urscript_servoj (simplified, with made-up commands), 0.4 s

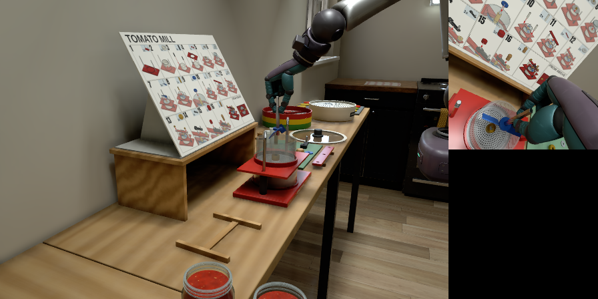R joints 6 16 41 107 -54 43 75, 507 190 225, 0 0 -100, 99 -13 0, 0, tips 15 37 124, 16 55 126, 6 45 63, -11 43 56, -22 42 51. Torso joints 708. Base. Camera 195 1102 395, 44 -85 -29, -89 -46 0
servoj([0.1016, 0.2802, 0.7236, 1.8656, -0.9340, 0.7421, 1.3038])
rq_move(255)
set_thumb([0.015, 0.037, 0.124])
set_index([0.016, 0.055, 0.126])
set_middle([0.006, 0.045, 0.063])
set_ring([-0.011, 0.043, 0.056])
set_little([-0.022, 0.042, 0.051])
set_torso([0.708])
set_base([0.000, 0.000, 0.0000])

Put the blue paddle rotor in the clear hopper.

servoj([0.0381, 0.3420, 0.6618, 1.9154, -1.0911, 0.6744, 1.4317])
set_thumb([0.016, 0.050, 0.120])
set_index([0.019, 0.041, 0.120])
set_little([-0.022, 0.042, 0.050])
set_base([0.000, 0.000, -0.0001])
